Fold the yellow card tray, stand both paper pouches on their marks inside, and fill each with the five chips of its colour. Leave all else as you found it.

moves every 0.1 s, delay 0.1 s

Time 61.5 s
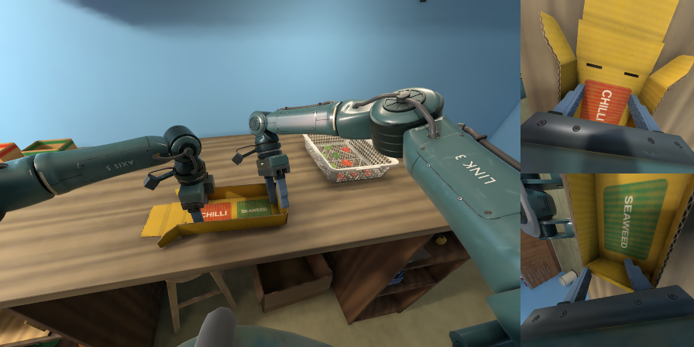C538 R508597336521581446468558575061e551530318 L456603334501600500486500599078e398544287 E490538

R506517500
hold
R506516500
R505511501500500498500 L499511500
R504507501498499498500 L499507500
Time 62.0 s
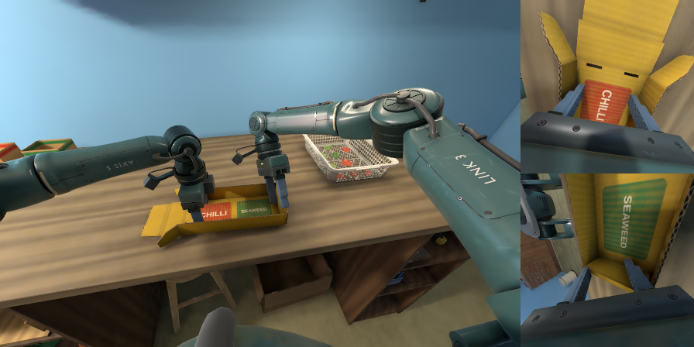C538 R508597336521581446469558575061e551530318 L456603334501600500486500599078e398544287 E490538

R504505501
hold
hold
R501500502498494497500 L499506500500500501492
R496496503496490496500e475502499 L499504500
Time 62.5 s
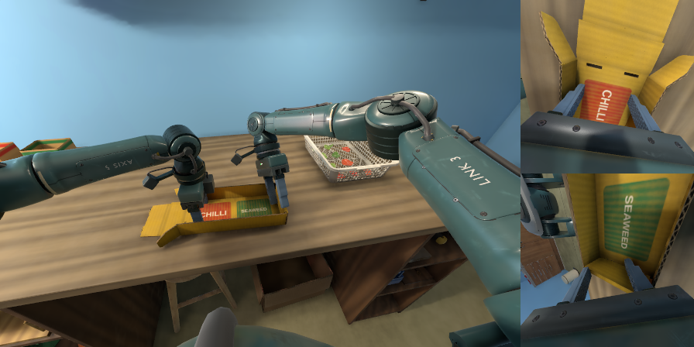C538 R508597336523579444469561573061e549531318 L456603333500600500486500599078e397544287 E490538

R486497501505502500500 L498489500
R479500499517515505500 L497473501
R482504501526518508500 L493464503
R486506504530516509500e535469493 L486468505500500500500
R489508505529512509500 L476478509495500499500
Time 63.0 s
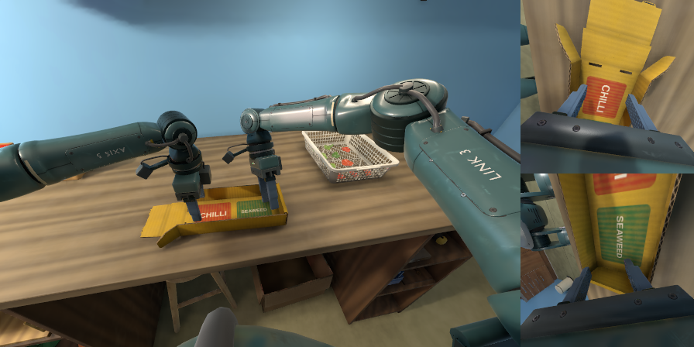C538 R502597336518586453473550582060e551526317 L455596333500600500486500599070e397539286 E490538

R493509505526508507500 L470486512490500498500
R496512505520506505500 L467492513485500498500
R497512503513504504500 L469495512483500498500
R498509502506502502500 L480498508488500499500
L492500503495500500500
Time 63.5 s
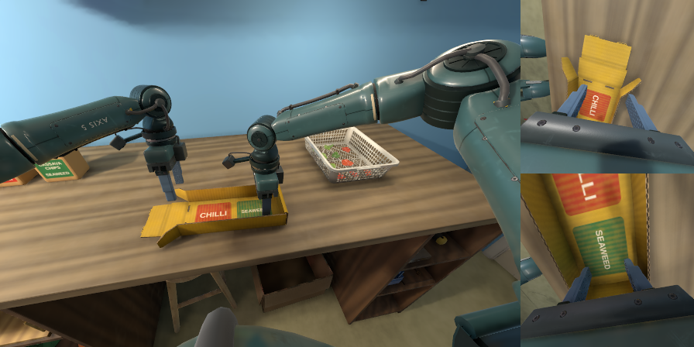C538 R498602338501600496485504599060e562516313 L440586339503598483486518597070e398537287 E490538

R500502500 L498501500498500500500
R500501499500500500500
hold
R501500500
hold
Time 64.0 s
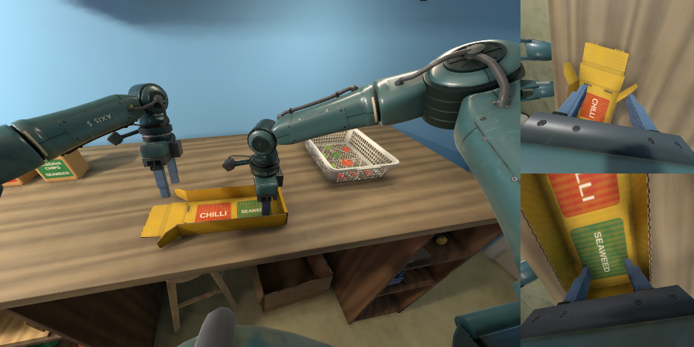C538 R497603339500600499486501599060e562516313 L437586340504596474487526596070e400537288 E490538

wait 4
R500500499
hold
hold
hold
R500501500500500500519 L500501506500501500540
